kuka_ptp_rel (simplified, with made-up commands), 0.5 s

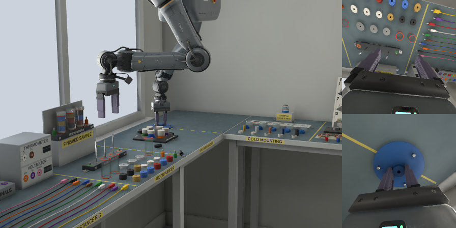R joints 25 36 -44 31 -45 -18 106, 379 -494 19, 0 0 -100, 76 64 0, 33. L joints -34 -8 16 130 29 -95 -46, 200 350 247, 0 0 -100, 0 100 0, 94. Torso joints 709. Base. Camera -930 2206 662, 41 -89 -19, -91 -42 -1

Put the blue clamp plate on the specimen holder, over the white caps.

R: PTP_REL {A1 -2.62, A2 2.96, A3 0.95, A4 8.02, A5 -1.55, A6 -2.48, A7 3.11}
R: GRIP(0.0)
L: PTP_REL {A1 -0.05, A2 -0.02, A3 -0.11, A4 -0.01, A5 0.00, A6 0.06, A7 0.08}
